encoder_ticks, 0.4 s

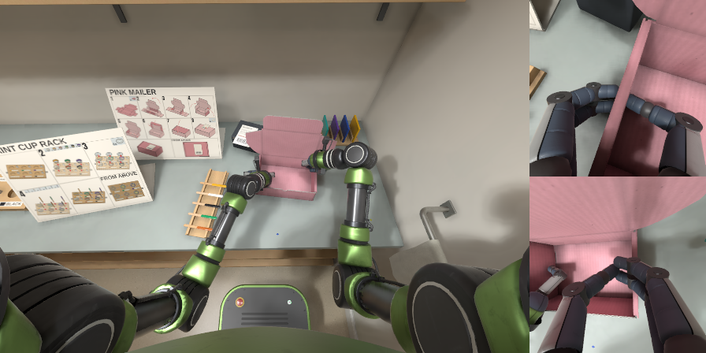R joints 7 6 111 48 -92 93, 574 -179 111, 41 9 -90, -8 -99 -14, 0, tips 0 -6 144, 12 3 146, -12 3 146. L joints -22 1 97 21 -49 96, 600 32 19, 66 13 -74, 13 -99 -6, 8, tips 0 17 128, 12 -6 130, -12 -10 130. Torso joints 629. Base. Head 0 58. Camera 102 -1 800, 53 0 -85, 0 -100 0
2129,2115,3315,2598,1004,3106,0,0,-6,144,12,3,146,-12,3,146,1795,2065,3150,2287,1487,3145,8,0,17,128,12,-6,130,-12,-10,130,629,0,0,2048,2047,2707

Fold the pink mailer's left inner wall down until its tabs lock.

2129,2115,3315,2598,1004,3106,0,0,-4,144,12,2,145,-12,2,146,1795,2065,3149,2287,1489,3145,27,0,25,129,12,-19,130,-12,-20,130,629,0,0,2048,2048,2707
